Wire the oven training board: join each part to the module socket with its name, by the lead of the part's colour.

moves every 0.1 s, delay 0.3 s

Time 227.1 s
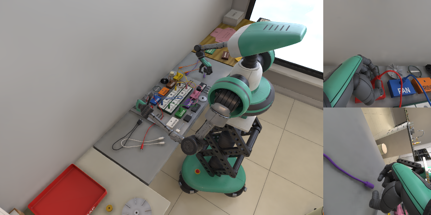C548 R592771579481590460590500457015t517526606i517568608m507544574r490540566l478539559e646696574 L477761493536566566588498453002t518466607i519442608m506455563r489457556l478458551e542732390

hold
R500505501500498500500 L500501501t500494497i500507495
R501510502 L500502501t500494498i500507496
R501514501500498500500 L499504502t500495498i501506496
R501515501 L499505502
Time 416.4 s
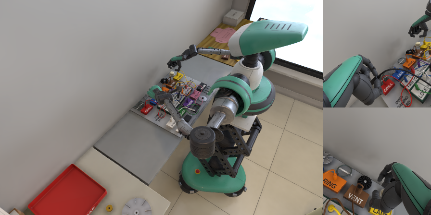C548 R530744563480596483417493555014t517527606i517567608m507544574r490540566l478539560e648708568 L500712467507592539552530420002t517465606i518441607m506455563r490457556l478458551e541664351

R544493540490511508500 L519467516502502485500
R544492539490511508500 L519472518501502485500
R541491536489511509500 L519478521501502485500
R536491531488511510500 L519484524501502486500
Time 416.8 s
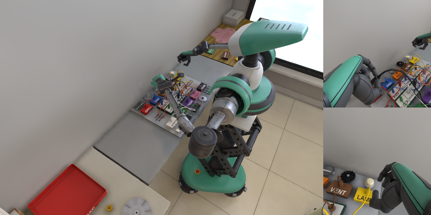C548 R548742579466591476428491568014t517527606i517567608m507544574r490540566l478539560e670692569 L509696472525587543554524420002t517465606i518441607m506455563r490457556l478458551e538666353

R528493524487511510500 L520490527501501486500
R519495516486511510500 L522495529500500486500
R510498508489508508500 L523501531500499487500
R504499503493505505500 L524506533500498488500
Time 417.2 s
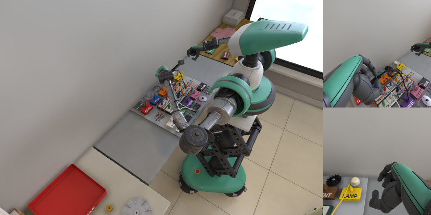C548 R562739590452582470439493579014t517527606i517567608m507544574r490540566l478539560e679674568 L516688479541581542556514418002t517465606i518441607m506455563r490457556l478458551e531670358

R501500500 L519506526500498492500
L510503513500499496500t501491496i502511492
hold
hold
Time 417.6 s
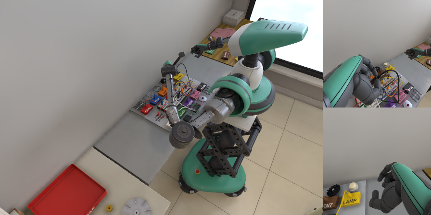C548 R567737594439571465449500586014t517527606i517567608m507544574r490540566l478539560e680666567 L526688491555572542558503419002t517465606i518441607m506455563r490457556l478458551e522677369

hold
hold
hold
hold
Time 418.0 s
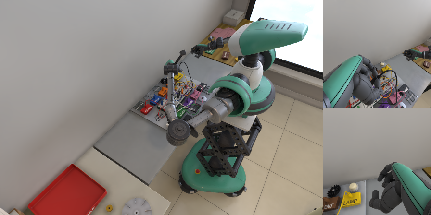C548 R567737594439571465450500586014t517527606i517567608m507544574r490540566l478539560e680666567 L529689495557570543559501419002t517465606i518441607m506455563r490457556l478458551e520679372

hold
hold
hold
hold
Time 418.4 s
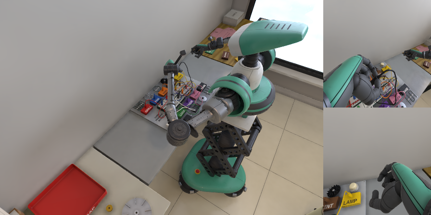C548 R567737594439571464450500586014t517527606i517567608m507544574r490540566l478539560e681666567 L529689495557570543559501419002t517465606i518441606m506455563r490457556l478458551e520679372

hold
hold
hold
hold
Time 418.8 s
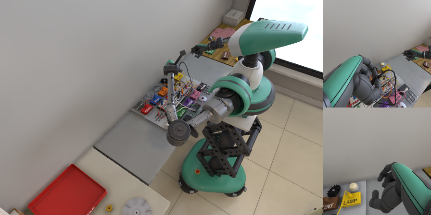C548 R567737594439571465450500586014t517527606i517567608m507544574r490540566l478539560e680666567 L529689495557570543559501419002t517465606i518441606m506455563r490457556l478458551e520679372

hold
hold
hold
hold
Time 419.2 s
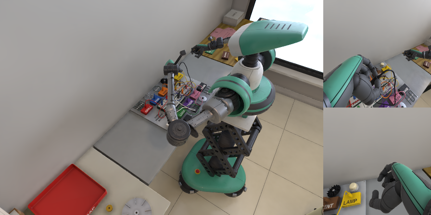C548 R567737594439571465450500586014t517527606i517567608m507544574r490540566l478539560e680666567 L529689495557570543559501419002t517465607i518441606m506455563r490457556l478458551e520679372

hold
Lt501490495i502510494
hold
L502501502
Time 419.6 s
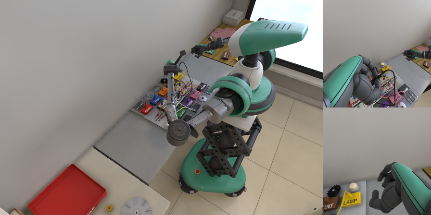C548 R567737594439571465450500586014t517527606i517567608m507544574r490540566l478539560e680666567 L529689495557570543559501419002t517465607i518441606m506455563r490457556l478458551e520679372

L510507514499498496500
L520514526499496493500e486510523
L526520534499495492500e483514531
L528523536499494492500e484515534
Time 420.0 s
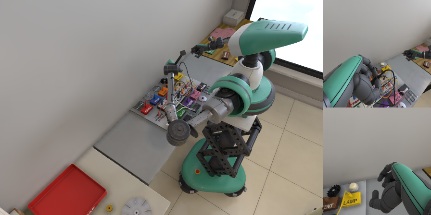C548 R567737594439571465450500586014t517527606i517567608m507544574r490540566l478539560e680666567 L530690496558570543560500420002t518465607i518441606m506455563r490457556l478458551e518680373

L529526535499493493500e487520537
L530527534499493495500
L530530533499492496500
L530531533499491496500
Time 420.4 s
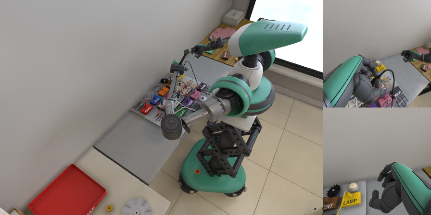C548 R567737594439571464450500586014t517527606i517567608m507544574r490540566l478539560e680666567 L540697509562564546564492424002t518465607i518441606m506455563r490457556l478458551e514684383

L531531533499490497500
L531531534499489499500
L531532534499488500500e512532550
L532533533499487501500e517531550
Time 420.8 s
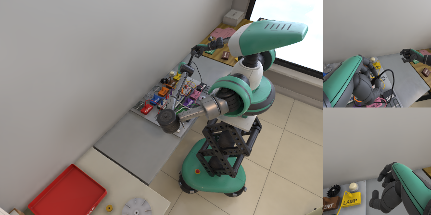C548 R567737594439571465450500586014t517527606i517567608m507544574r490540566l478539560e681666567 L554711524560561552573486433002t518465607i518441606m506455563r490457556l478458551e512698405

L532533532499487501500e523531550
L532534531499486502500e528531548
L530538527499486503500e532529542
L527542523500485503500i502509495e535527535
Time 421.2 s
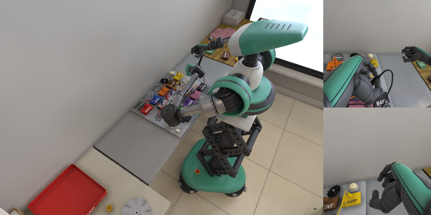C548 R567737594439571465450500586014t517527606i517567608m507544574r490540566l478539560e680666567 L567724538550562560583486446002t518465607i518441606m506455563r490457556l478458551e518711425

L522546517500483504500e537526528
L517546512500482506500e538523523
L512543506501482507500e536519518
L508537502501483507500e532515514
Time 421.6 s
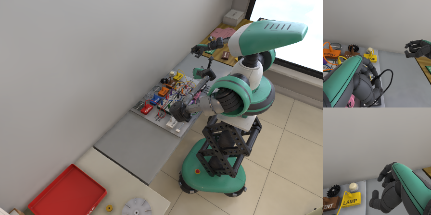C548 R567737594439571465450500586014t517527606i517567608m507544574r490540566l478539560e680666567 L577740548534564569593489465002t518465607i519441606m506455563r490457556l478458551e532722439

L504528500501488504500
L501518500500494502500
L499510499t501489494i501509496
hold
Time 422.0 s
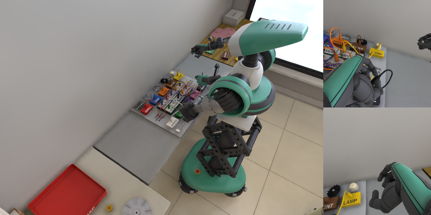C548 R567737594439571465450500586014t517527606i517567608m507544574r490540566l478539560e680666567 L580755550513564575599497486002t518465607i519441606m506455563r490457556l478458551e545729445

hold
hold
L501502501502500504500
L501505502503500507500
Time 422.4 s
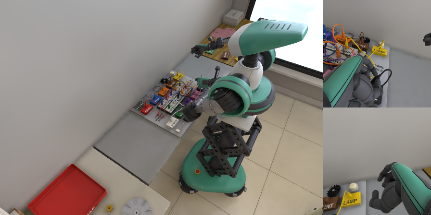C548 R567737594439571465450500586014t517527606i517567608m507544574r490540566l478539560e680666567 L580758550511565575599497488002t518465607i518441607m506455563r490457556l478458551e546729445

L502507502503500508500
L502506502503500508500
L502504501
hold
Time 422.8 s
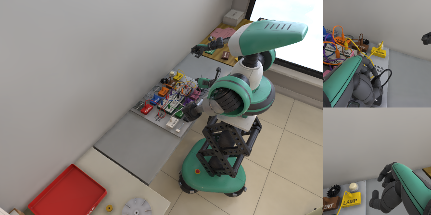C548 R567737594439571465450500586014t517527606i517567608m507544574r490540566l478539560e680666567 L580760550506563577599505488002t518465607i518441607m506455563r490457556l478458551e548730445

L500500500
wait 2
L499501500
L499503500
L498504501
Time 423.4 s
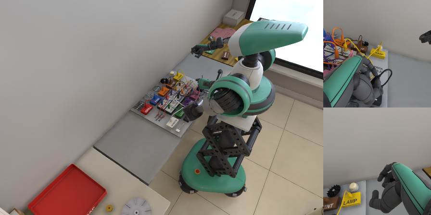C548 R567737594439571465450500586014t517527606i517567608m507544574r490540566l478539560e680666567 L580761551504562578599510488002t518465607i518441607m506455563r490457556l478458551e549730446

L497505501
L497505501e504505496
L498505501e506507494
L499503499
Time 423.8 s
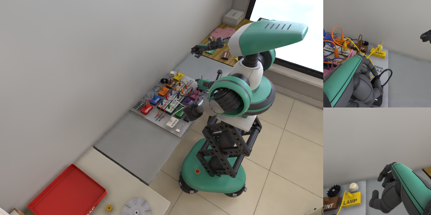C548 R567737594439571465450500586014t517527606i517567608m507544574r490540566l478539560e680666567 L580762551504562578599510488002t518465607i518441607m506455563r490457556l478458551e549730446

L500501497
L500501494
L500501492
L499501490
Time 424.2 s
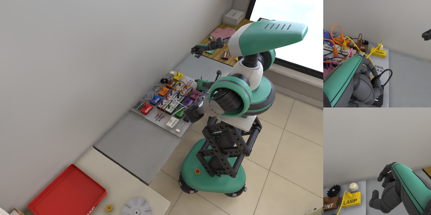C548 R567737594439571465450500586014t517527606i517567608m507544574r490540566l478539560e681666567 L579763551504562578599510488001t518464606i518441607m506455563r490457556l478458551e550732444

L500502491
L500502493
hold
hold
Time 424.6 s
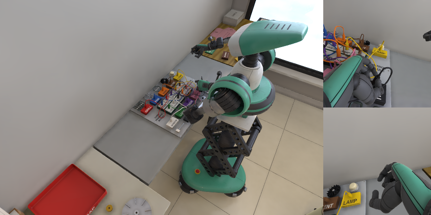C548 R567737594439571465450500586014t517527606i517567608m507544574r490540566l478539560e681666567 L579763549504562579599510488002t520465607i518441607m506455563r490457556l478458551e549732442

hold
L499502499494500501500
L500502499489499502500
L500503499490499501500
